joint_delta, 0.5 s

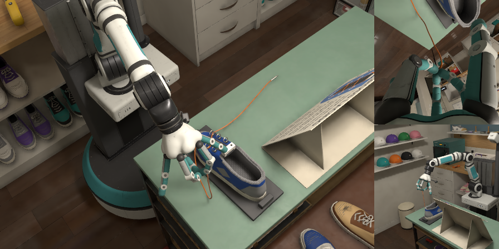R joints 15 10 83 11 54 -12, 694 -134 212, 57 0 -82, 81 -13 57, 3, tips 0 -8 133, 96 -31 142, 7 8 134, -6 9 134, -101 -33 139. Torso joints 454. Base. Camera 1087 -420 1114, -48 33 -81, 66 75 -8

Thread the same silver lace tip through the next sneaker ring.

R513543523461553934497t500504497i500500500m496496496r504496496l498499498 B500500500
